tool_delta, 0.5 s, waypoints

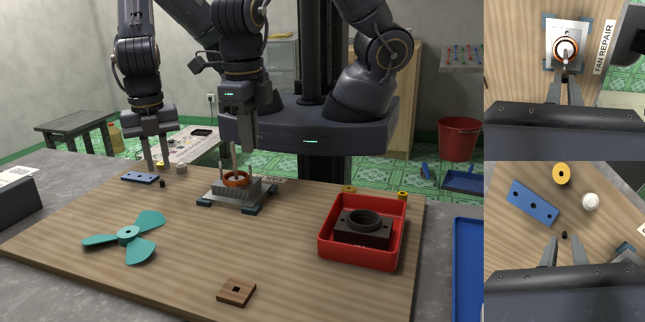R -205 316 751, 0 100 0, 97 0 23, 22. L -8 253 659, 0 100 0, 44 0 90, 10. Base. Camera 386, -4 40 92, 100 9 0

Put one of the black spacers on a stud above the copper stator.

R500500502500500500500 L499500500500500499490 B499499500
